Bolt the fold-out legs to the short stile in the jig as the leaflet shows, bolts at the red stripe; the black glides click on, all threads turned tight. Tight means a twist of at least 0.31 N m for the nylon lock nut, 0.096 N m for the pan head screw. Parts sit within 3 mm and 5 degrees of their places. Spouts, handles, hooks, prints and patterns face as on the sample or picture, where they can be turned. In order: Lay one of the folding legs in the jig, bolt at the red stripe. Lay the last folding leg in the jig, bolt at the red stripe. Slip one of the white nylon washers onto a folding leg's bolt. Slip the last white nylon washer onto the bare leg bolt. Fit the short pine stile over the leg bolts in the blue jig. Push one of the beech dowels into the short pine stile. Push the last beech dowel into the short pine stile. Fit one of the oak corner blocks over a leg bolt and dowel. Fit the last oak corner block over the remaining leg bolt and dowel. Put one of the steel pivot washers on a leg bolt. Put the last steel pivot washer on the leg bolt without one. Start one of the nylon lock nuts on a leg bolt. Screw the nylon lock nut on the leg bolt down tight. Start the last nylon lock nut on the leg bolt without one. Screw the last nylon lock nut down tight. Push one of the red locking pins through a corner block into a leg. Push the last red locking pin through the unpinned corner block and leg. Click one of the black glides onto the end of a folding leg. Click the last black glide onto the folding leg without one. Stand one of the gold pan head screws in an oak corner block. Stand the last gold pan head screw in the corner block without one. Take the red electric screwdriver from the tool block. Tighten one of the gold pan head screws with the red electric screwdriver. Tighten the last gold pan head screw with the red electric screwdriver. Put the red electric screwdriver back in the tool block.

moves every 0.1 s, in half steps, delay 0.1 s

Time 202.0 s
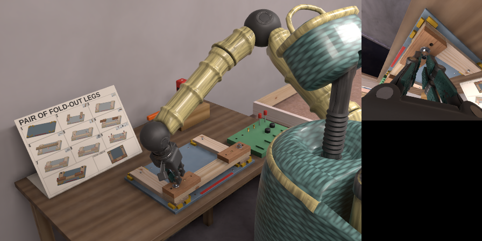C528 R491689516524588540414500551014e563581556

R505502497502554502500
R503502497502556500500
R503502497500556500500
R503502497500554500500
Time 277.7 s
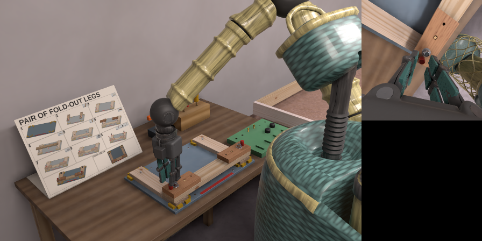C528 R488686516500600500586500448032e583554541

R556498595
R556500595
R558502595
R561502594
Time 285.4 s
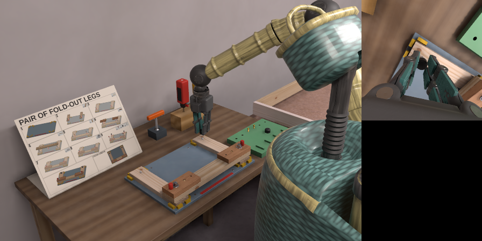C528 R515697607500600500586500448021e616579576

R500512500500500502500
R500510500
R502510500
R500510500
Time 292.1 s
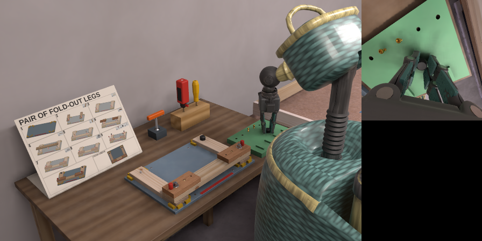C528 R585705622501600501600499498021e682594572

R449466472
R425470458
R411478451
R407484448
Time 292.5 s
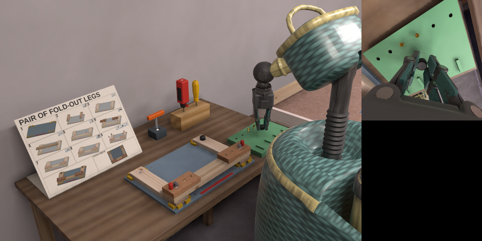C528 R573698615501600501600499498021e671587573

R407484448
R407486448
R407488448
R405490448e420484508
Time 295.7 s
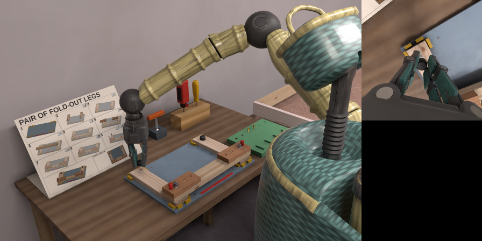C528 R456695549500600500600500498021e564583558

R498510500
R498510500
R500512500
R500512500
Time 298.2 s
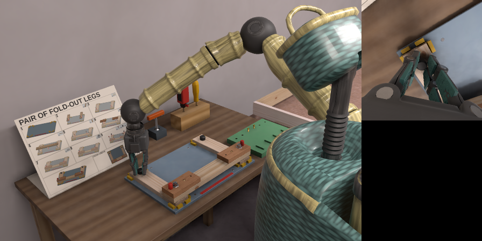C528 R455704549500600500600500498021e561587559

hold
R500500500
R500498500500500500513
hold
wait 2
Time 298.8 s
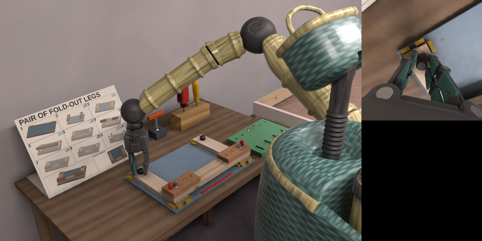C528 R455704550500600500600500498034e561587559

hold
hold
R500484500
R504470501
R527464516
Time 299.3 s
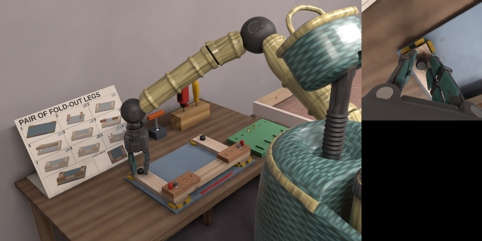C528 R455702550500600500600500498034e562585559

R554468533500500500486
R577476548
R590482555
R593488558
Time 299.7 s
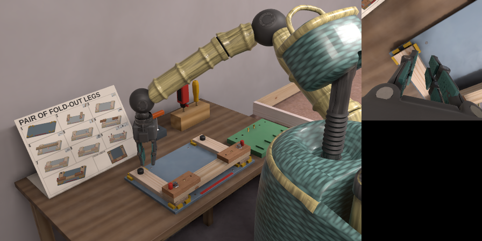C528 R468696558500600500600500498020e577580565

R593492558
R595496559
R593496558
R593496558
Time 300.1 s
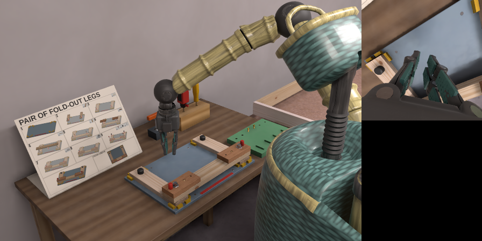C528 R488694570499600500600501498020e597578571

R593496558
R593498558
R591498558
R591500558
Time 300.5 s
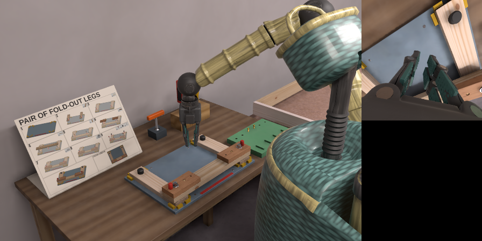C528 R508694583499600500600501498020e617578575

R591500558
R593502558
R593500558
R593502558
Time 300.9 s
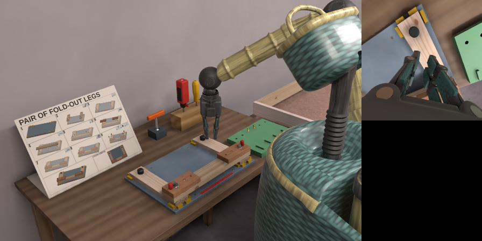C528 R528694596500600500600500498020e637581577

R591502558
R591504558
R590506555500500500500
R586510553
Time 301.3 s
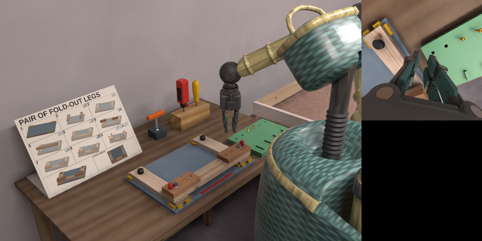C528 R548694609500600500600500498020e655586577

R581514551
R561518539
R537520525
R514512511
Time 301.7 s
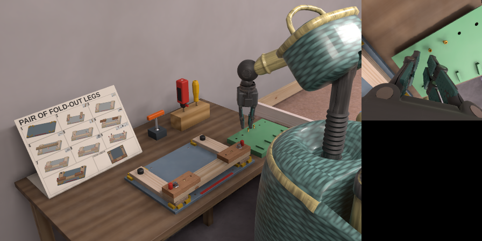C528 R563698619499600500600501498020e666591577

R503504503
hold
hold
R498512500502500498500
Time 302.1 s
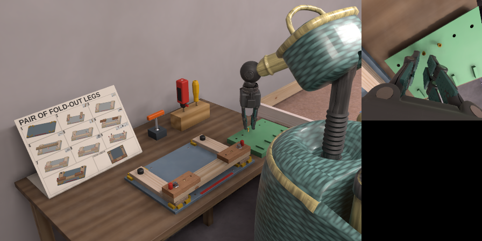C528 R565699620500600500600500498020e666591577

R500526500
R500528500502500498500
R500520500
R498512498
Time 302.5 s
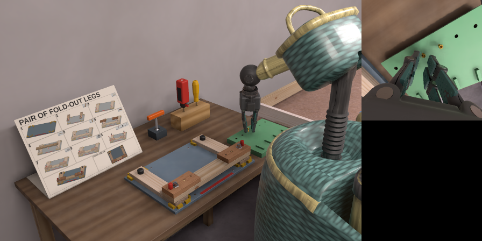C528 R565704620501600502600499498020e664592578

R498508498
hold
hold
R500498500500500500487
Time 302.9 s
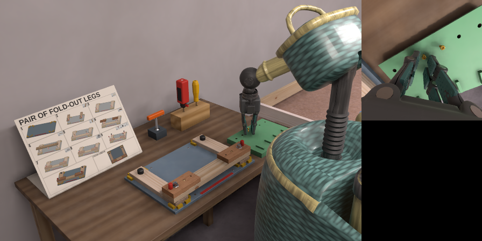C528 R565705620501600502600499498020e664592578

hold
hold
hold
hold
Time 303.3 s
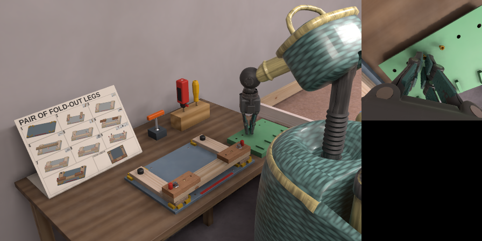C528 R565705620501600502600499498008e664592578

R498500498500500500497
hold
hold
hold
R500480498
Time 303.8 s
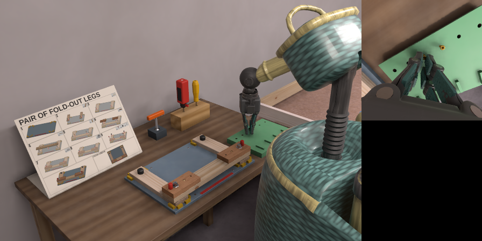C528 R565705620501600502600499498008e664592578

R497462495
R475454482500498500500
R451458464500496500500
R430466445500494500500
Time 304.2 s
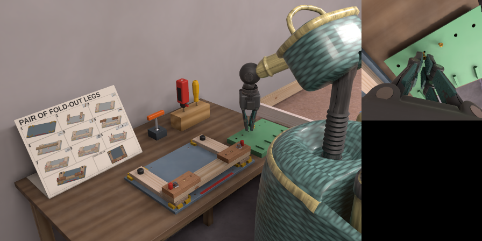C528 R561698617500600502600500499008e662588576

R423472433500494500500
R422476427498492500500
R421480423498492500500
R424484419500492500500
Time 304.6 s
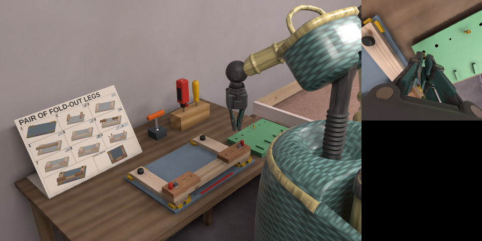C528 R545692603501600501600499504008e649581575

R427484416500494500500
R431484415498494500500
R434484413498492502500
R438486410500492502500
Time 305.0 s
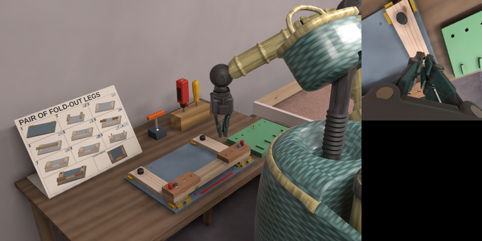C528 R530689585501600501600499509008e635575573

R441488407500492502500
R444488403498492500500
R448490402498492500500
R452490403500494502500
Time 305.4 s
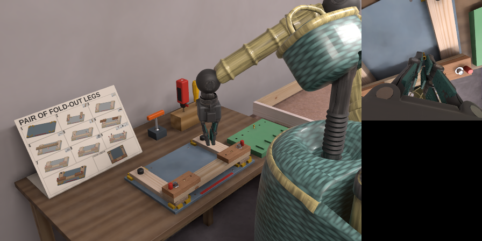C528 R518686564501600501599499515008e622569568

R455490400500494502500
R458492396498492500500
R464494397498492500500
R469498401498494502500
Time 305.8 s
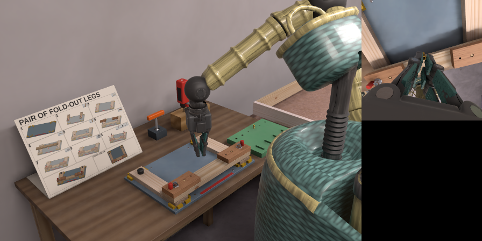C528 R509685543501600501598499521008e609563562

R476502406500494502500
R483512429
R490516455
R494512480
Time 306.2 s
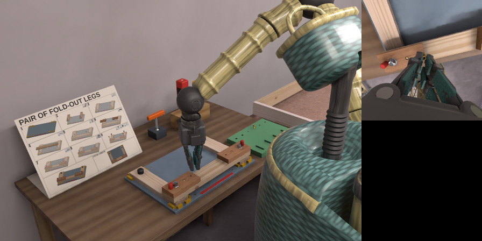C528 R504686525500600501597500524008e599560556

R499504494
hold
hold
R500500500498500500500
